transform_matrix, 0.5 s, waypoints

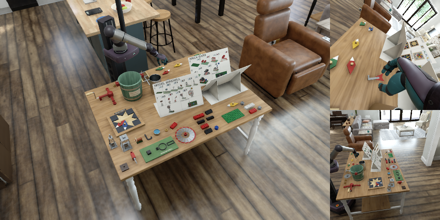R 494 156 215, -1 -1 -100, 54 84 -1, 30, tips 15 24 125, 23 69 125, 6 70 126, -10 40 66, -21 39 59. Base. Camera 1902 -1094 1556, -52 46 -72, 70 71 -5
matrix: -0.841 0.540 -0.007 0.494 0.541 0.841 -0.005 0.156 0.003 -0.008 -1.000 0.215; gripper: 0.030; thumb: 0.015 0.024 0.125; index: 0.023 0.069 0.125; middle: 0.006 0.070 0.126; ring: -0.010 0.040 0.066; little: -0.021 0.039 0.059
base: 0.000 0.000 0.000

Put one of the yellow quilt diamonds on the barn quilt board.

matrix: -0.998 -0.055 0.004 0.450 -0.055 0.998 -0.006 0.341 -0.004 -0.006 -1.000 0.145; index: 0.024 0.070 0.126
